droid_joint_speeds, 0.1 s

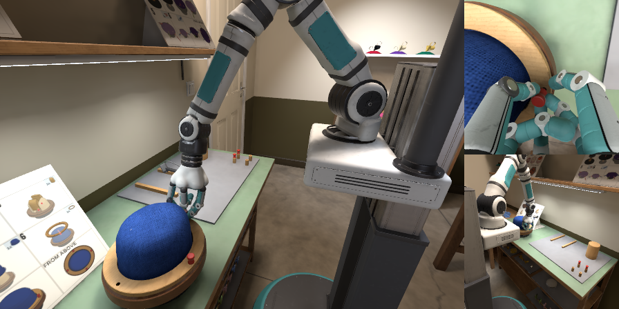R joints -25 35 118 34 22 146, 474 257 911, 3 25 -97, -88 -45 -14, 7, tips 0 -17 146, 28 -9 146, 7 7 145, -6 6 146, 20 7 93. Torso joints 767. Base. Camera 167 740 1349, 30 -86 -40, -94 -34 2

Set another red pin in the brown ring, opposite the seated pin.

[0.00, 0.00, 0.01, 0.01, 0.00, -0.01, 0.87, 0.000, -0.055, 0.011, 0.000, 0.000, 0.000, 0.000, 0.000, 0.000, 0.000, 0.000, 0.000, 0.000, 0.000, 0.000, 0.000, 0.000, 0.000, 0.00]
